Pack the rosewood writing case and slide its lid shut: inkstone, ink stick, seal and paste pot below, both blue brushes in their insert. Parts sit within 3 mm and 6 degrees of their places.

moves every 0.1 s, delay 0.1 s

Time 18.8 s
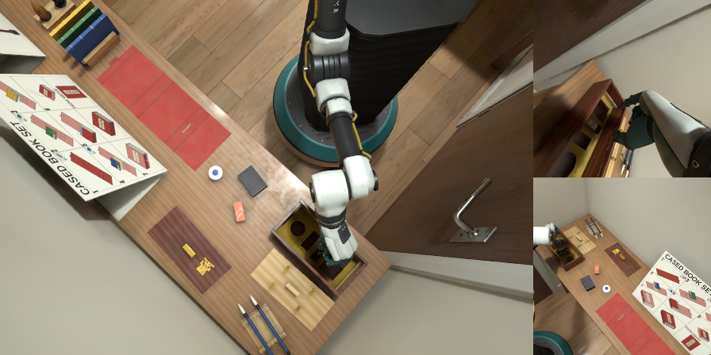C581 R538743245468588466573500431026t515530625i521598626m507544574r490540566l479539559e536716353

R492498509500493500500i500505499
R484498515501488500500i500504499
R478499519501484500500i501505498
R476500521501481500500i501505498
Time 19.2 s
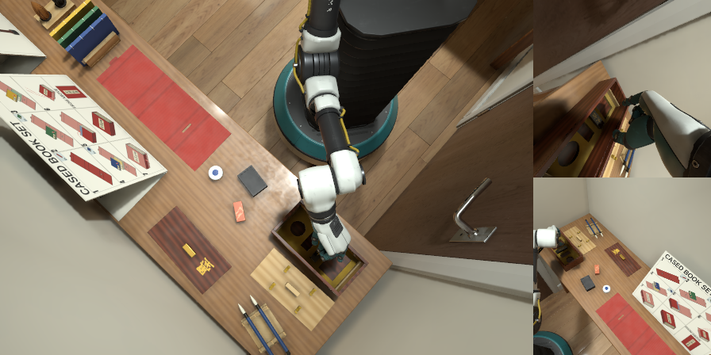C581 R534743249472589463580500441028t515531625i521604625m507544574r490540566l479539559e530717355

R476502523501480500500i500504499
R476502523501480500500
R476502523501481499500i500503499
R475502522501481499500
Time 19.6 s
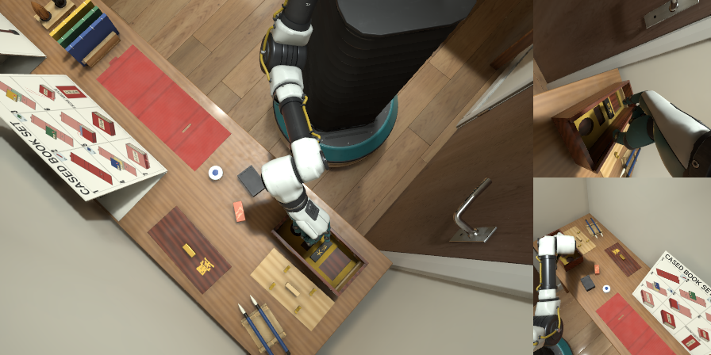C581 R524744258483589457594501466030t515531625i521607624m507544574r490540566l479539559e511717361

R475502522501481500500
R474503522502480500500
R474504522502480500500
R475505522501480499500
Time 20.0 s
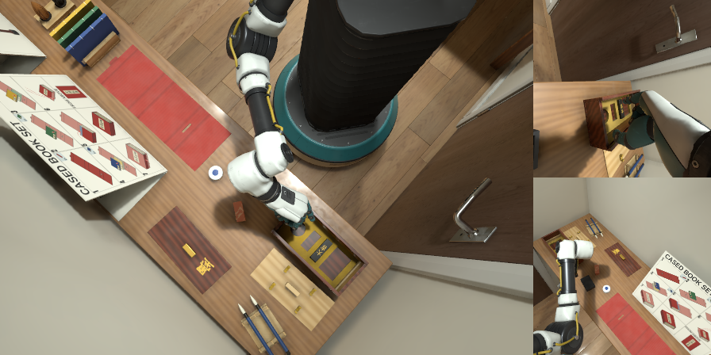C581 R513746267496590456600502493031t515531625i521609623m507544574r490540566l479539559e492710365

R476505522501481499500
R475505522502481500500
R475505521502481500500
R476506521501481500500
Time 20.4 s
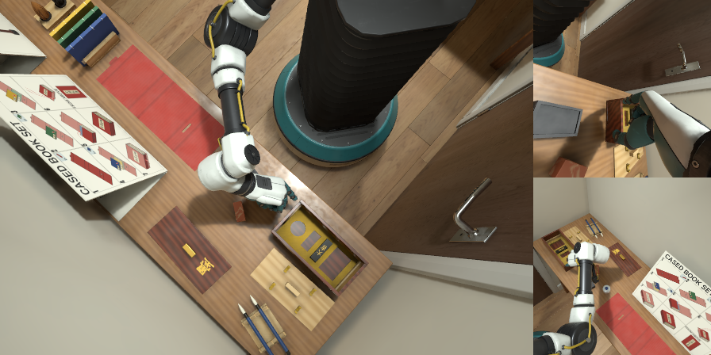C581 R503749276508590458598501521031t515531625i521609623m507544574r490540566l479539559e481702367

R476507521501481500500
R476509521501481500500
R475510520501480500500
R479513518501483501500
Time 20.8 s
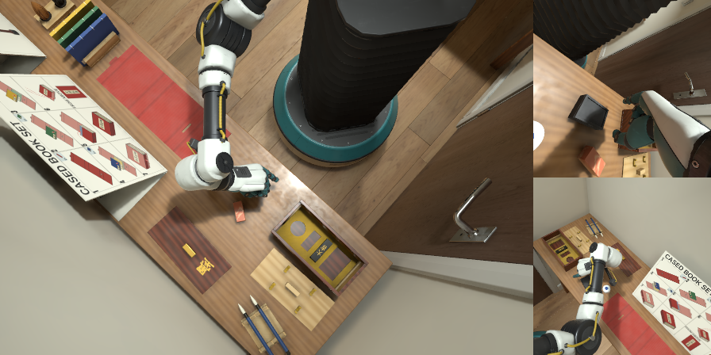C581 R492753284520591463588500547031t515531625i521609623m507544574r490540566l479539559e478698365

R485515514501487501500
R492512509501492501500
R497504504
hold
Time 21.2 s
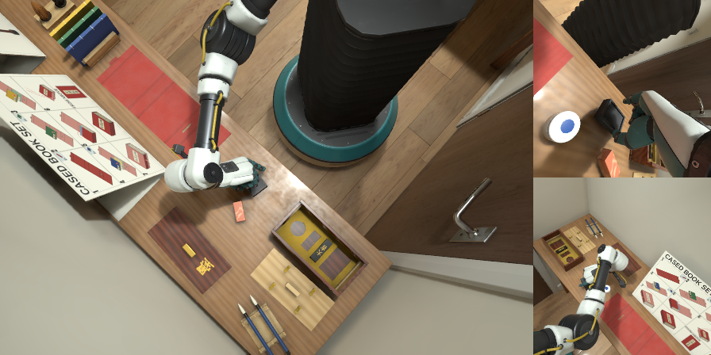C581 R487759289526591467579500562031t515531625i521609623m507544574r490540566l479539559e480698361

hold
R502505501501501500500t500501500i494493502
R502511501
R502512500
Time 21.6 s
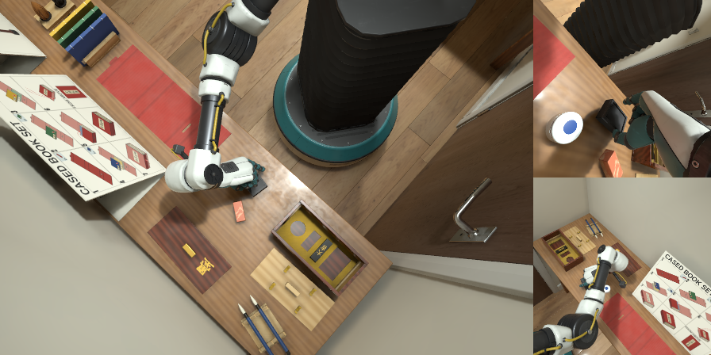C581 R487760289525591468579499561029t515531625i518605624m507544574r490540566l479539559e481699361

R501508500t500501500i498495501
R502504501i499495501
R501501501t500496500i500496500
Ri500496500
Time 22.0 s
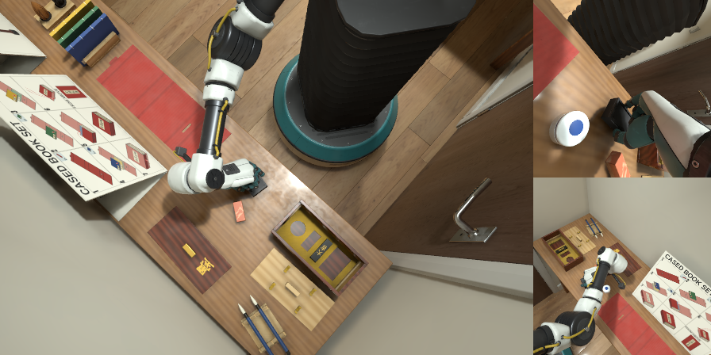C581 R487764289525591468579499561024t515532625i515598626m507544574r490540566l479539559e484700359

Rt500501499i500498501
Rt501510497i500491502m500500498r500500498l500501498
Rt502518494i501482502m500500497r500500497l500500497
Rt502519493i501477502m500500497l501500497
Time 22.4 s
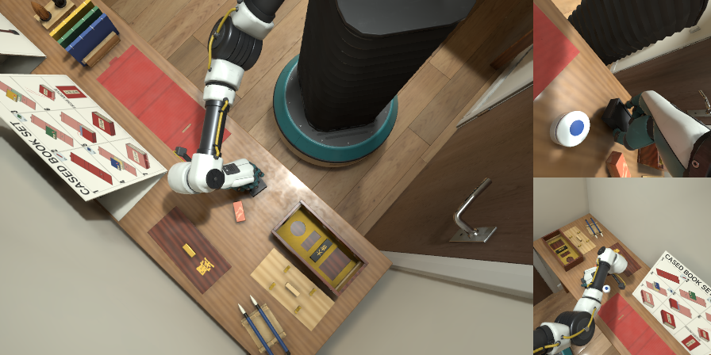C581 R487764289525591468579499561022t515533623i515595627m507544573r490540565l479539558e484700359

Rt502518493m500500497r500500497l501500498
Rm500500497r500500497l501501498
R502491500500501501500m500500497l500500498
R505480498500503501500m500500497r500500497l500500498
R511473493500507500500m500500497l500500498
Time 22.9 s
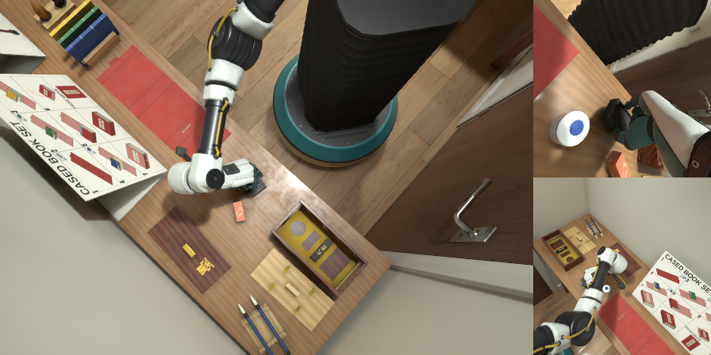C581 R487764289525592468580500561020t516534623i515593627m507544569r490540561l479540555e483700359

R519472487500513499500
R525475481500517500500m500500497r500501498l500501498
R527478479500518500500
R528481479500518499500
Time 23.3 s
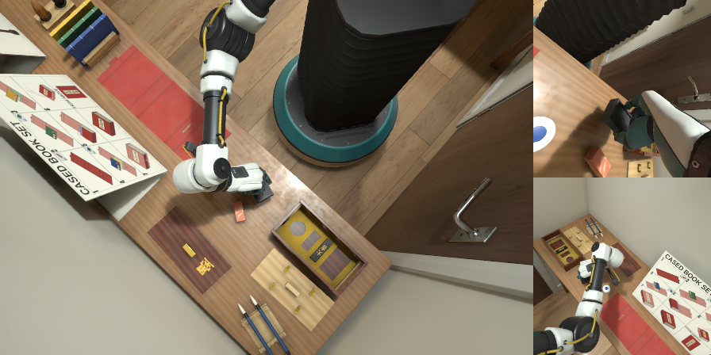C581 R493753283518592465589500546020t516534623i515593627m507544565r490540559l479540553e480699363

R527484480499518499500m500501498r499501499l500501499
R527485479499518500500
R526485479500518500500
R527485479500518500500r500501499
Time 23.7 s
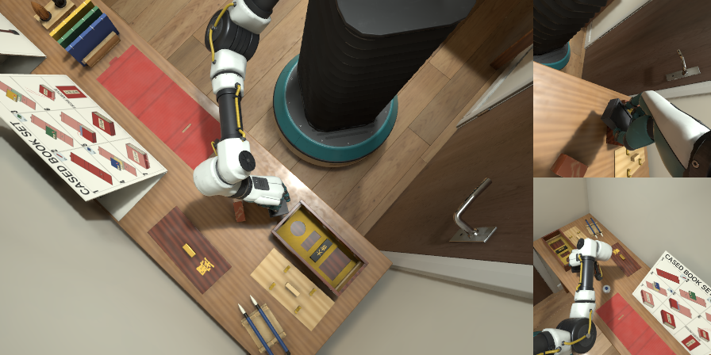C581 R504747274509592461598500521020t516534623i515593627m507545563r490541557l478541551e483702363

R526487479499518500500
R527488479499519500500
R527489479499518500500
R527490479499518500500
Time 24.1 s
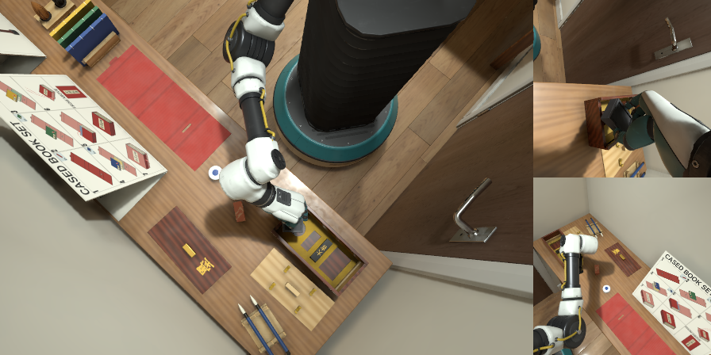C581 R513743266499592460600500498021t516534623i515593627m507545563r490542556l478541551e492708361

R526491479500518500500
R526492479500518500500
R527493478499518500500
R527495478499519501500
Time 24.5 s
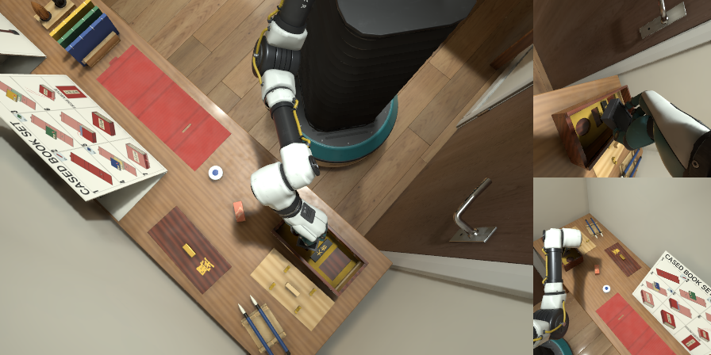C581 R524740257489592462596500472021t516534623i515593627m507545563r490542556l478541551e509713355

R526497479500519501500
R527500479500518500500
R527505479499518500500
R522511482499515501500
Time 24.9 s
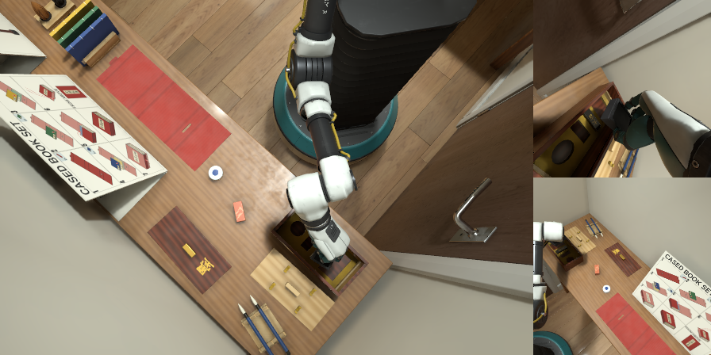C581 R536739246478592467583500444021t516534623i515593627m507545563r490542556l478541551e528714349

R516516488500510501500t501517494i501481501r500501499
R508514495499505501500
R503507499499502500500
hold
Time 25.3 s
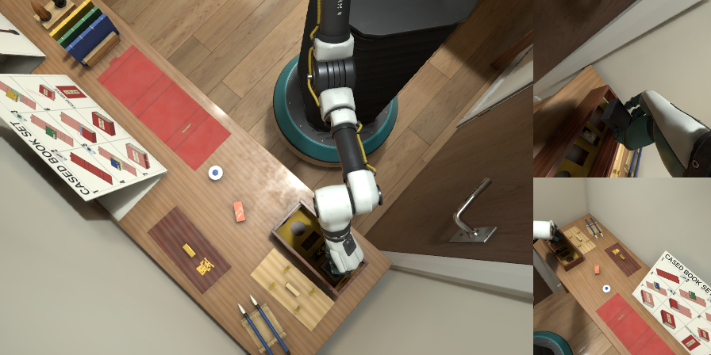C581 R543745240473592471573500431021t516533623i515593627m507545563r490543556l478541551e539712347

R501498502
hold
R501500501
R502512500503500499500
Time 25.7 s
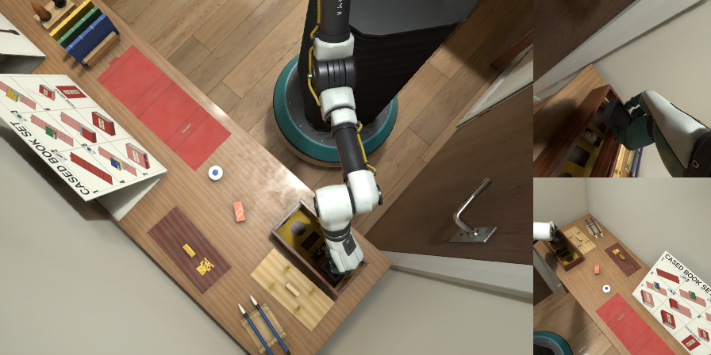C581 R543746240473592471573500431021t516533623i516593627m507545563r490543556l478541551e539712347

R503525498507500498500
R503526497509500497500
R502519497510499497500
R501512499
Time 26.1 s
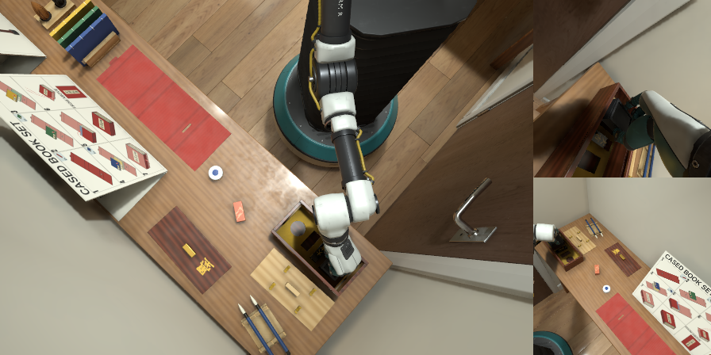C581 R544755240475594479573504431021t516533623i516593627m507545563r490543556l478541551e539709344

R501507500502500500500
R499504500499500501500
R498500498497500503500
R500501501494500506500
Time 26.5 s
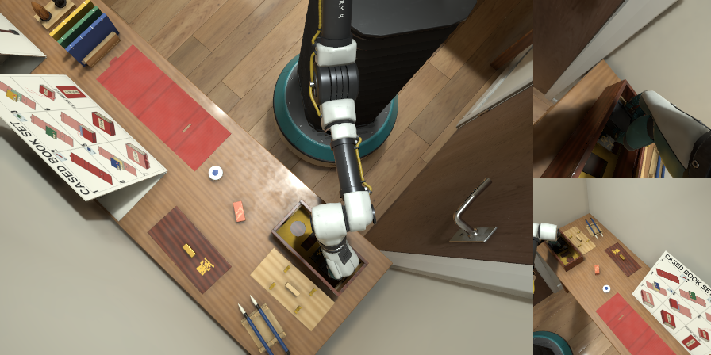C581 R544760239476596484573507432021t516533623i516593627m507545563r490543556l478541551e539706340

R503502503491500508500
R504501501493500506500
R504499498
R503499499498500499500
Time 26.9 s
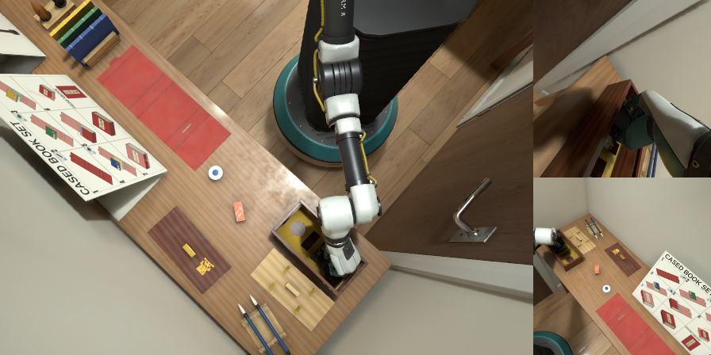C581 R544761239468591475573507432021t516533623i516593627m507545563r490543556l478541551e542710344

R501499501496500496500
R500500502495500495500i500483501
R500500502495500495500
R500500503
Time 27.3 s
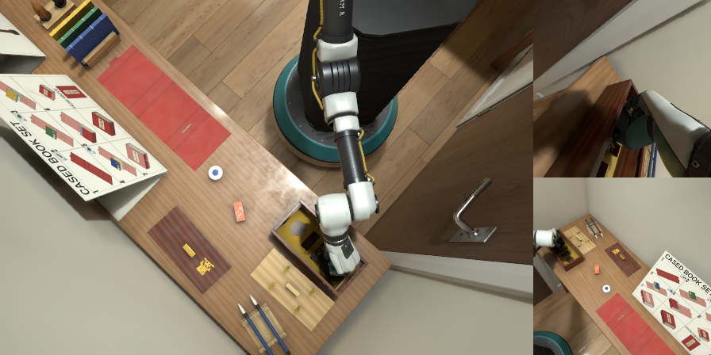C581 R544762238471591471573501431021t516533623i516592627m507545563r490543556l478541551e540711346

R501500503
hold
R501498502
hold
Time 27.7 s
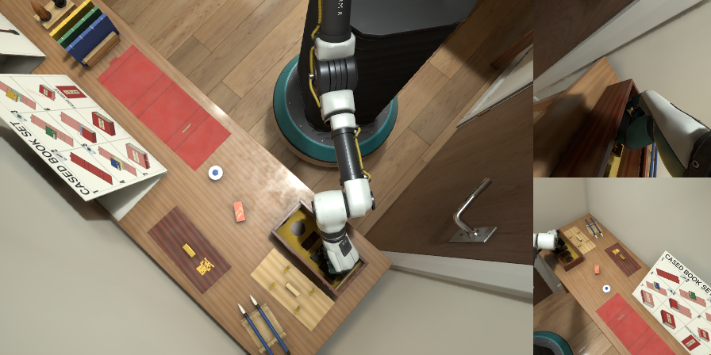C581 R544763239473591469573498431021t516533623i515593627m507545563r490543556l478541551e539712348

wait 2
Rt500498501i499500500l501500500
Rt500499501i500499500
Rt500500501i500497501
Rt500503500i500496501
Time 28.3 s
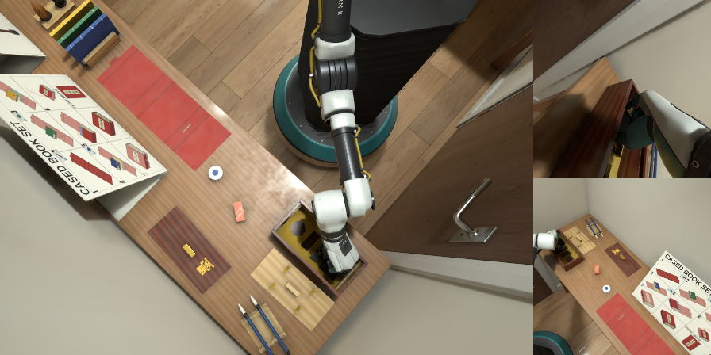C581 R544762239473591469573498431023t515531624i515594627m507545563r490543556l479541551e539713348

Rt500505499
Ri500499500
hold
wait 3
R501492501
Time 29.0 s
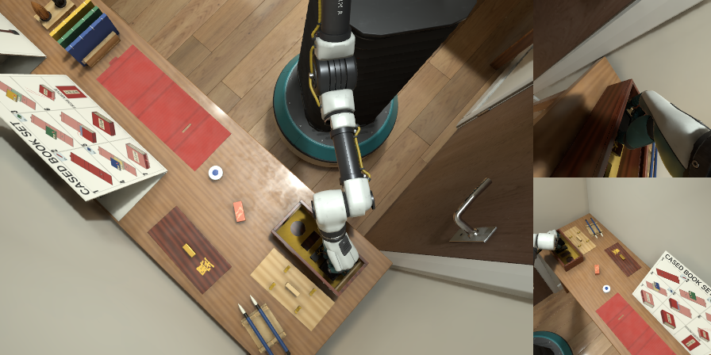C581 R544762239473591469573498431023t515532624i515595627m507545563r490543556l479541551e539713348

R501485501
R499478502t500499500i500501500
R498475504
R499471503i503504499
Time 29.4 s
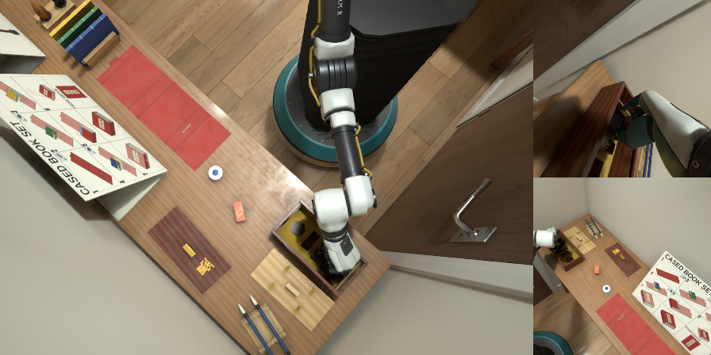C581 R544756239474591469573498431021t515534624i515595627m507545563r490543556l479541551e539713348

R500468502i504504499
R500477500i505504499
R501491501
R501498501
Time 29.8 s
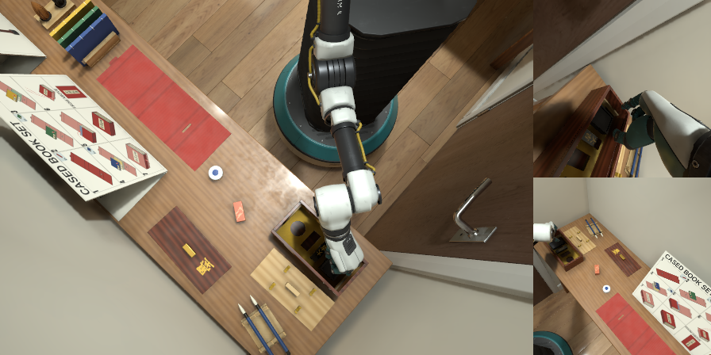C581 R543747240474591469573498431024t515532624i519595627m507545563r490543556l479541551e539713348

R500498501t500494500i498505498m500499505r500498504l500498504
R494494504500497500500t500487500i495495498m499499512r500497510l500498509
R485488509499493500500l500498508
R473488516499488501500
R464492521499483501500i499492499m500500502r500500502
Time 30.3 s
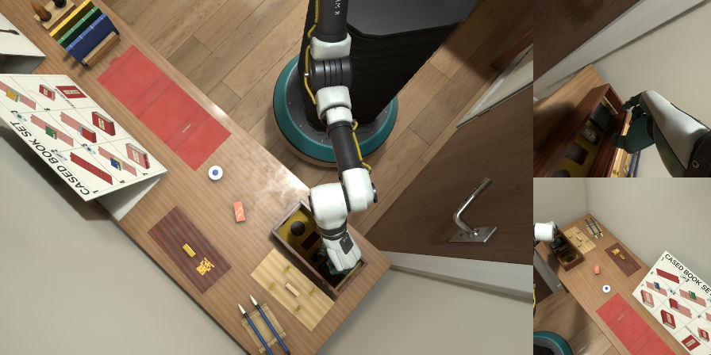C581 R541745241475591467576497435031t515522624i516591626m506544572r490540564l479539558e535713349

R459497524499481501500i500488500
R457500524499480501500i500487500
R458502524499480500500t500502500i500499500
R458504523499480500500t501509499i501495500m500500498r500500499l500500499
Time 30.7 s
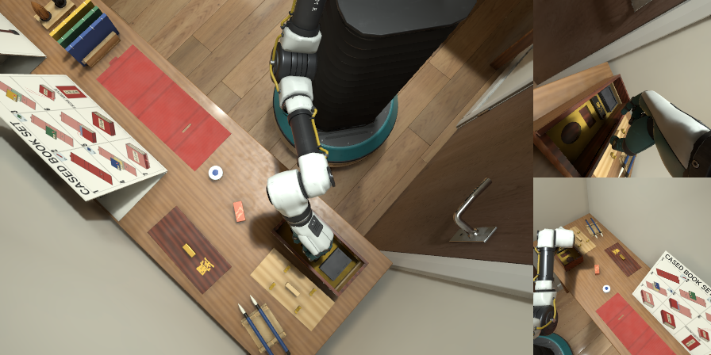C581 R524744250482590460590498456028t515519624i515579625m506544574r490540566l479539559e513714355

R458506523499481500500t500499500i500498500m501500500r500501500l501500500
R457507523499481501500t501506499i501488499m500500498r500500499l500500499
R457509523499480501500t499495501i499498500m500500501r500500501l500500501
R457510523499480500500
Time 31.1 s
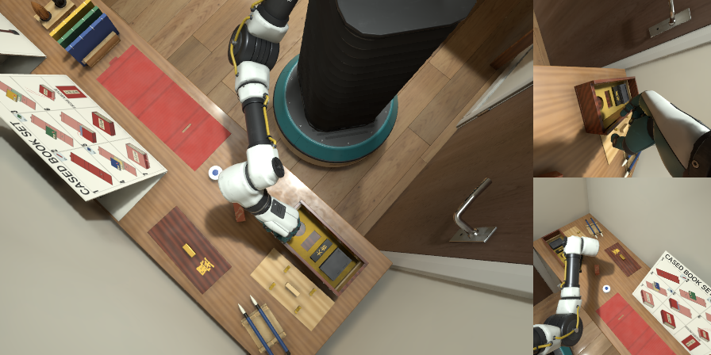C581 R509746257492589456598498480023t515522624i516576625m506544574r490540565l479539559e491707360

R457513523500481500500
R458516522499481501500t500498500
R466518519499484501500
R477517513500489501500
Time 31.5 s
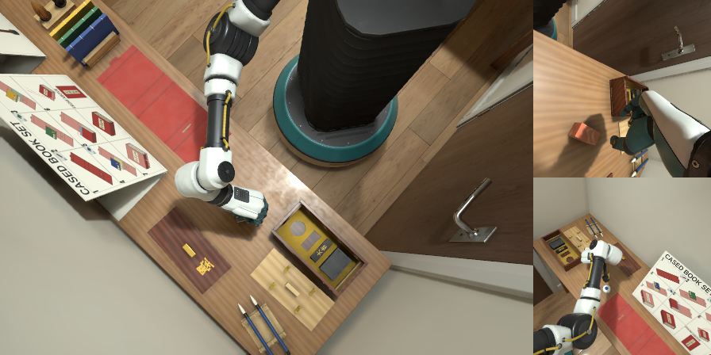C581 R491752266504589454600499508025t515519625i515575625m506544574r490540566l478539560e481699360

R488512508500494501500
R497505503
hold
hold
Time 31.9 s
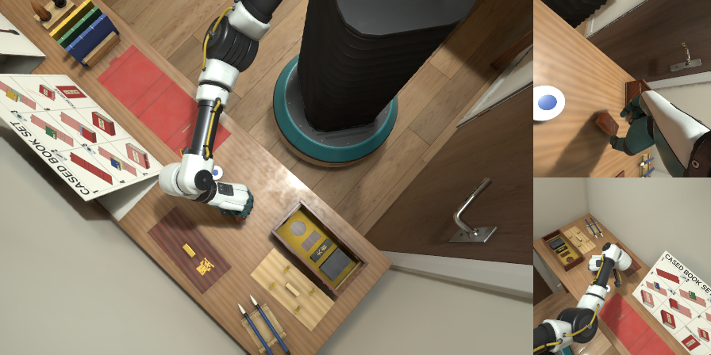C581 R482759271510588454598500522025t515519625i515575625m506544574r490540566l478539560e482697357

hold
R501504503t500506500i500495500
R501510504
R501512503t500506500i500495500
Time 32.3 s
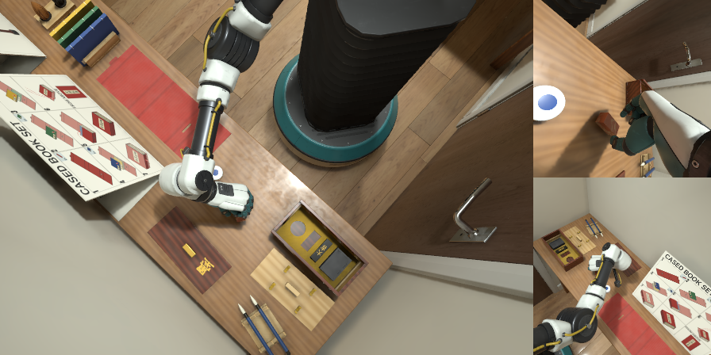C581 R482759271510588454598500522025t515519625i515575625m506544574r490540566l478539560e482697357

R501508501500501500500t500505500i500494500
R501504501t500504500i500494500
R501500501500500500500t500504500i500494500
R501498501t500505500i500494500
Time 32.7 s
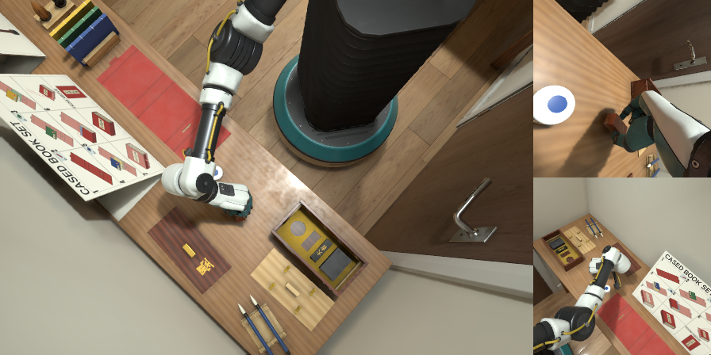C581 R482764272510588454598500521013t515527625i515567626m506544574r490540566l478539560e484698355

Rt500505500i500499500
Rt500504499i501494499l500500499
Rt501510497i502488496m500500497r500500497l501500498
Rt502516495i503482494l501500497
Rt502517495i503482494m500500497r500500497
Rt501518494m500500497r500500497l501500497
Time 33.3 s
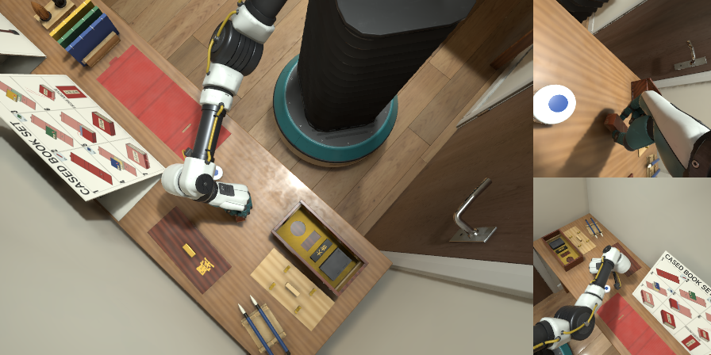C581 R482764271510588454598500521009t515529625i516563625m506544572r490540564l479539558e484698355

Ri502482494m500500497r500500497
Rm500500497r500500497l501500498
R501497502m500500497r500500497l500500498
hold
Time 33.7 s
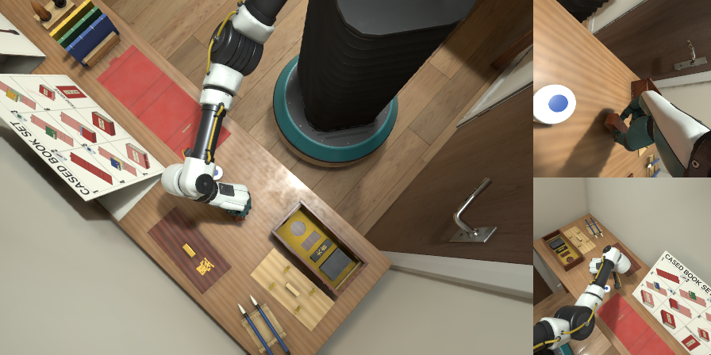C581 R482764271510588454598500521009t515530624i515563625m506544568r491540560l480539555e484698355

Rm500500497r500501497l500500498
hold
Rm500500497l500501498
hold
R503491501500501500500m500501498r499501499
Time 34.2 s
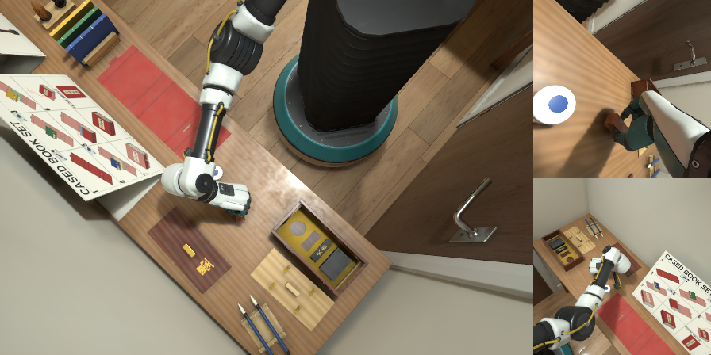C581 R482764272510588454598500521009t515530624i515563625m506544564r491541557l479540552e484698355

R505480500500502500500
R512471497500506500500r499501499l500501499
R523468493500512500500
R532470490500516500500
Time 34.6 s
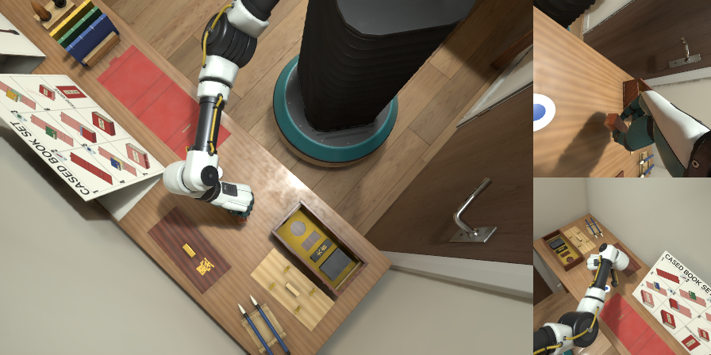C581 R485756270507588454599500515009t515530624i515563625m507545563r490542556l478541551e481698359

R535474489500517500500r500502499l500501500
R535477488500517500500
R535480487500518500500
R535482487499518500500
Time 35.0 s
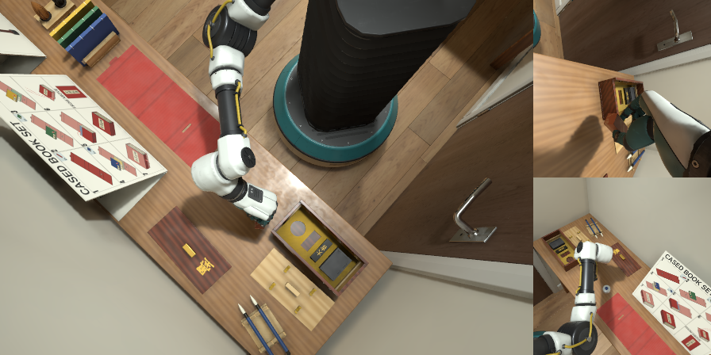C581 R499746265495589454600500490009t515530624i515563625m507545563r490543556l478542551e481701366

R534484488499518499500
R534485488500518499500
R534487487500517500500
R534489487499517501500
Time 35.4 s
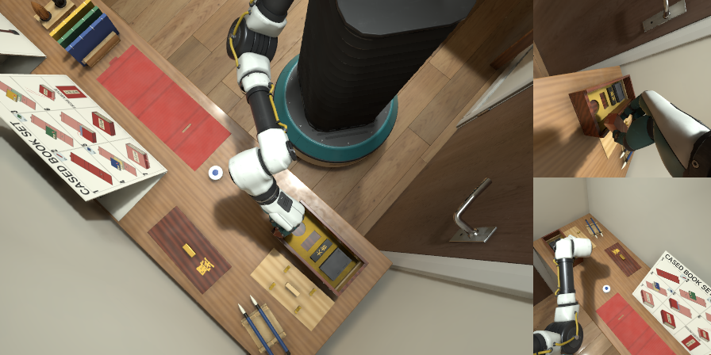C581 R512740260484589457594499465009t515530624i515563625m507545563r490543556l478542551e492710365

R534492488500518501500
R534497487500518500500
R533504487500518500500
R529511490500515501500
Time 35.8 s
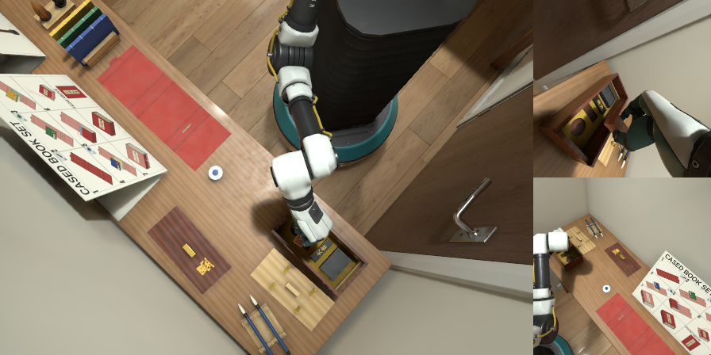C581 R526739255474589462582499442009t515530624i515563625m507545563r490543556l478542551e515718360

R519517494499509501500
R509516498499504501500
R503508501
hold
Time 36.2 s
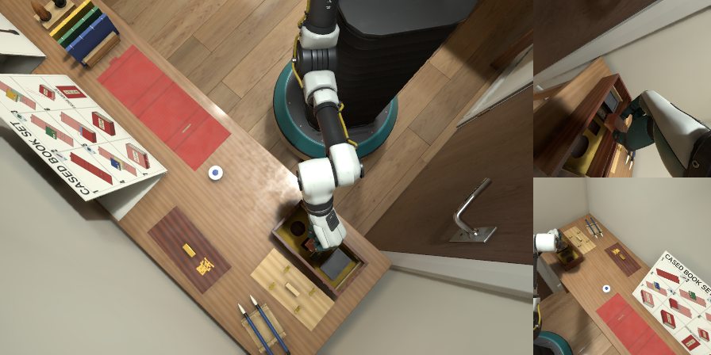C581 R533745252469589466574500433009t515530624i515563625m507545563r490543556l478542551e530720360

hold
R499514501497500493500
R497530501495500485500
R493532504495501482500
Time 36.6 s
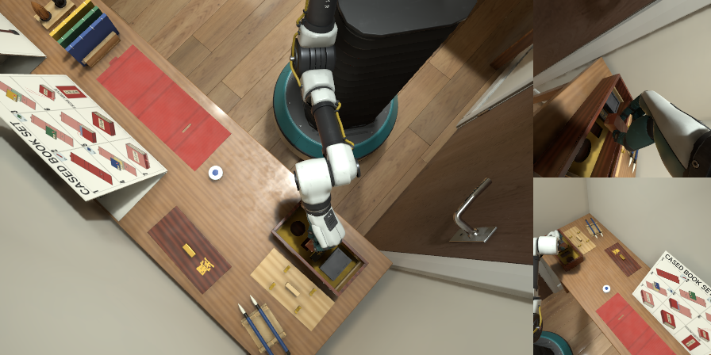C581 R533750252475590464574494433009t515530624i515563625m507545563r490543556l478542551e529720361

R493521504495502482500
R497514503496501488500
R500510501
R499505499499500501500
